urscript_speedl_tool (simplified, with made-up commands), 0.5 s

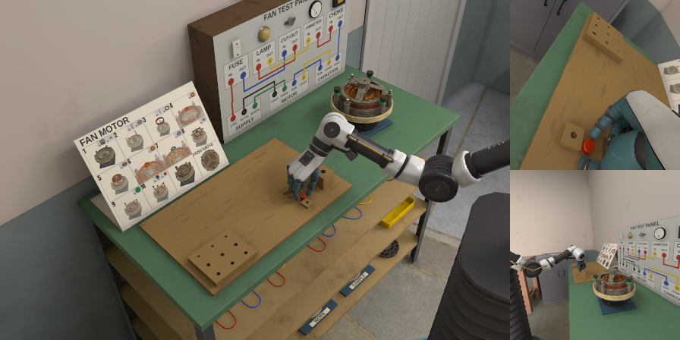R 97 1067 1070, -4 100 -3, -83 -5 -55, 14, tips 15 26 125, 15 67 125, 7 44 74, -10 41 66, -21 39 60. Base. Camera 1098, -3 67 74, 100 4 0

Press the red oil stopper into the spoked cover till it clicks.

speedl(in_tool([0.000, 0.000, 0.000, 0.00, 0.00, 0.00]), a=5)
rq_move(254)
set_thumb([0.000, 0.012, 0.000])
set_index([0.001, -0.012, -0.001])
set_middle([0.000, 0.000, 0.000])
set_ring([0.000, 0.000, 0.000])
set_little([0.000, 0.000, 0.000])
set_base([0.000, 0.000, 0.000])
